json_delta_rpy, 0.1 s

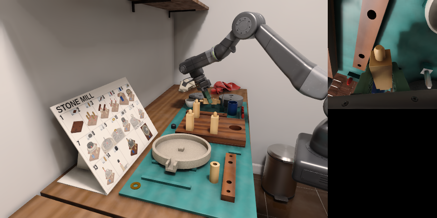R 610 -204 884, -44 -7 -90, 59 -77 -23, 29. Camera 206 862 1258, 52 -78 -35, -84 -55 -2

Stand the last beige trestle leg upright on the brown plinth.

{"arm": {"position": {"x": -3.4, "y": 4.9, "z": 4.2}, "rotation": {"roll": 3.7, "pitch": -0.2, "yaw": 1.5}, "grip": 0.01}}
